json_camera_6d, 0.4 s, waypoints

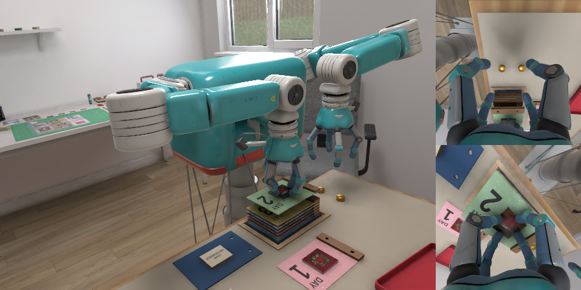R 146 94 717, 8 93 35, 78 -28 55, 34, tips 0 -23 122, 25 0 122, 0 24 122, -25 0 122. L 291 24 813, 8 93 35, 99 -3 -15, 79, tips 0 46 124, 46 0 123, 0 -46 123, -47 0 124. Base. Camera 1308, -8 -93 -36
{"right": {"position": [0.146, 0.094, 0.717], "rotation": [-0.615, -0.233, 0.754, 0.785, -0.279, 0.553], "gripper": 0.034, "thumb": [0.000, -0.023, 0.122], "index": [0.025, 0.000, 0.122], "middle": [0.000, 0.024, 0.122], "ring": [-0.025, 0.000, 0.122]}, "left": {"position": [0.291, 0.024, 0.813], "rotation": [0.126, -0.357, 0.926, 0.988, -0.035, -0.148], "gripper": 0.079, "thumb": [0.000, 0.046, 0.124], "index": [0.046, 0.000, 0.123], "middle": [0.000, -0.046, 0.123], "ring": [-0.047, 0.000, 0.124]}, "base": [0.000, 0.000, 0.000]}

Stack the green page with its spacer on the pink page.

{"right": {"position": [0.147, 0.094, 0.716], "rotation": [-0.607, -0.236, 0.759, 0.790, -0.274, 0.548], "gripper": 0.019, "thumb": [0.000, -0.022, 0.121], "index": [0.019, 0.000, 0.120], "middle": [0.000, 0.019, 0.120], "ring": [-0.019, 0.000, 0.120]}, "left": {"position": [0.291, 0.025, 0.813], "rotation": [0.121, -0.358, 0.926, 0.989, -0.036, -0.143], "gripper": 0.079, "thumb": [0.000, 0.046, 0.124], "index": [0.046, 0.000, 0.123], "middle": [0.000, -0.046, 0.123], "ring": [-0.046, 0.000, 0.124]}, "base": [0.000, 0.000, -0.001]}
